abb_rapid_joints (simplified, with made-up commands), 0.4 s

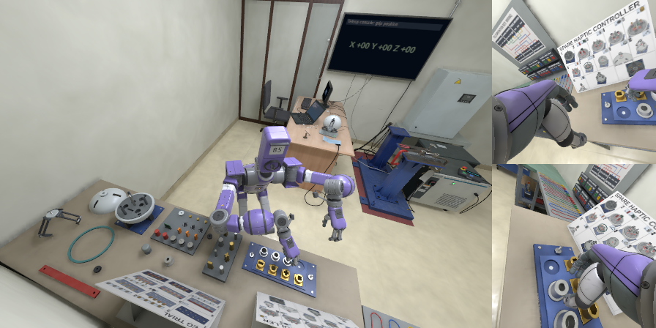R joints 126 25 -79 108 60 -83 63, 550 24 89, 1 -1 -100, 95 32 1, 42, tips 14 18 124, 24 75 126, 6 75 125, -10 41 60. L joints 143 53 -69 109 80 -98 54, 531 199 243, 0 0 -100, -100 0 0, 53, tips 15 -13 124, 24 -81 125, 7 -81 125, -10 -41 66. Torso joints 258. Base. Camera 891 -313 1000, -75 18 -63, 19 98 6
T_ROB_R: MoveAbsJ [126.5,25.3,-79.3,108.0,59.5,-83.4,62.8], v10, fine, tool0;
T_ROB_R: g_MoveTo 41.6;
T_ROB_R: Set_thumb [14.4,18.4,124.3];
T_ROB_R: Set_index [24.1,74.9,125.6];
T_ROB_R: Set_middle [6.0,75.0,125.5];
T_ROB_R: Set_ring [-10.2,41.0,60.0];
T_ROB_L: MoveAbsJ [143.1,53.0,-69.3,109.5,79.7,-98.1,53.6], v10, fine, tool0;
T_ROB_L: g_MoveTo 53.3;
T_ROB_L: Set_thumb [15.3,-12.7,124.2];
T_ROB_L: Set_index [24.3,-80.7,125.1];
T_ROB_L: Set_middle [6.5,-81.2,125.4];
T_ROB_L: Set_ring [-9.9,-40.5,66.1];
Set_torso [257.8];
Set_base [0.0,0.0,0.0];

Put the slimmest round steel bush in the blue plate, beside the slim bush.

T_ROB_R: MoveAbsJ [131.0,35.2,-73.7,112.6,67.0,-89.5,61.4], v300, fine, tool0;
T_ROB_R: g_MoveTo 53.4;
T_ROB_R: Set_thumb [15.4,12.1,124.3];
T_ROB_R: Set_index [24.1,81.0,125.6];
T_ROB_R: Set_middle [6.0,81.2,125.5];
T_ROB_R: Set_ring [-10.2,40.7,66.0];
T_ROB_L: g_MoveTo 53.4;
T_ROB_L: Set_thumb [15.3,-13.2,124.1];
T_ROB_L: Set_index [24.3,-80.8,125.1];
T_ROB_L: Set_middle [6.5,-81.2,125.3];
T_ROB_L: Set_ring [-9.9,-40.5,66.2];
Set_base [0.0,-0.3,0.0];
